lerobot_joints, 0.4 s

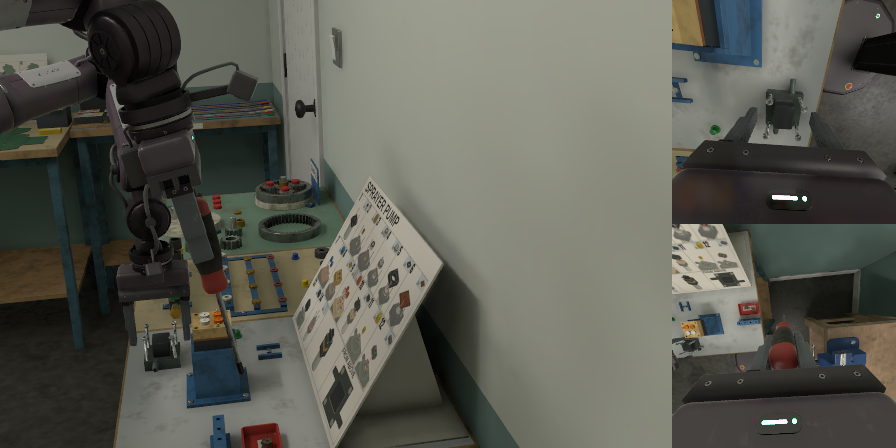R joints 155 45 -132 105 -82 33 -45, 483 -271 366, 21 0 -98, 7 -100 2, 29. L joints 103 43 -122 123 -65 -4 81, 367 164 51, -1 -1 -100, -100 -8 1, 76. Torso joints 730. Base. Camera 548 -1034 646, 9 94 -33, 99 -11 -3
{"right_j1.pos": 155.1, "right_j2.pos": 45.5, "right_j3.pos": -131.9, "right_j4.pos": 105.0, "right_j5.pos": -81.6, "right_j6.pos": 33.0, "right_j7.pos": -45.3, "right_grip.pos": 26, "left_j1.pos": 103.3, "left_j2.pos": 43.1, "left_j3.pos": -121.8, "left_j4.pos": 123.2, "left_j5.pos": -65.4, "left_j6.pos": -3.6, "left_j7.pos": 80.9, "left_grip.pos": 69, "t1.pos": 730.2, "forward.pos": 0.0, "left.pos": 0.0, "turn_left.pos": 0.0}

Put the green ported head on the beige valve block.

{"right_j1.pos": 155.1, "right_j2.pos": 45.5, "right_j3.pos": -131.9, "right_j4.pos": 105.0, "right_j5.pos": -81.6, "right_j6.pos": 33.0, "right_j7.pos": -45.2, "right_grip.pos": 0, "left_j1.pos": 98.3, "left_j2.pos": 41.7, "left_j3.pos": -123.7, "left_j4.pos": 120.1, "left_j5.pos": -61.8, "left_j6.pos": -8.5, "left_j7.pos": 78.8, "left_grip.pos": 69, "t1.pos": 730.2, "forward.pos": 0.0, "left.pos": 0.1, "turn_left.pos": 0.0}
